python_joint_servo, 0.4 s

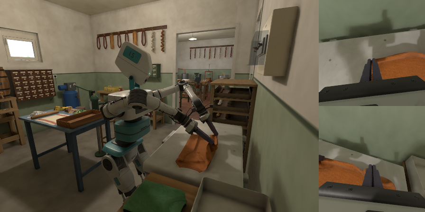R joints 115 17 -122 103 -134 54 96, 629 -27 962, 80 14 -58, 21 -98 5, 3. L joints 116 38 -124 99 -106 54 72, 620 215 915, 56 3 -83, 6 -100 0, 5. Torso joints 302. Base. Camera 764 -909 1388, -46 85 -24, 88 48 -1
right.servo_j([2.004, 0.300, -2.130, 1.789, -2.333, 0.949, 1.681])
right.gripper.move(0.003)
left.servo_j([2.016, 0.658, -2.171, 1.725, -1.856, 0.948, 1.249])
left.gripper.move(0.005)
torso.move(0.302)
base.move(0.000, 0.000, 0.000)

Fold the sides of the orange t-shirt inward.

right.servo_j([1.973, 0.219, -2.120, 1.968, -2.454, 1.287, 1.994])
right.gripper.move(0.000)
left.servo_j([1.983, 0.757, -2.158, 1.956, -2.190, 1.001, 1.513])
left.gripper.move(0.007)
